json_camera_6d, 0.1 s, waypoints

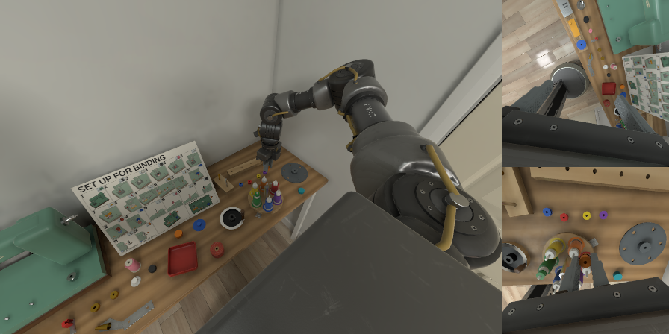R 75 0 830, 0 68 73, 66 -55 51, 19. L -425 179 193, 0 68 73, -1 -73 68, 110. Base. Camera 745, 0 -68 -73
{"right": {"position": [0.075, 0.000, 0.830], "rotation": [-0.755, -0.480, 0.447, 0.656, -0.554, 0.512], "gripper": 0.019}, "left": {"position": [-0.425, 0.179, 0.193], "rotation": [-1.000, 0.008, -0.008, -0.011, -0.732, 0.681], "gripper": 0.110}, "base": [0.000, 0.000, 0.000]}

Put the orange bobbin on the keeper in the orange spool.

{"right": {"position": [0.061, 0.027, 0.824], "rotation": [-0.800, -0.438, 0.409, 0.599, -0.587, 0.545], "gripper": 0.010}, "left": {"position": [-0.425, 0.178, 0.194], "rotation": [-1.000, 0.001, -0.002, -0.002, -0.732, 0.681], "gripper": 0.110}, "base": [0.000, 0.000, 0.000]}
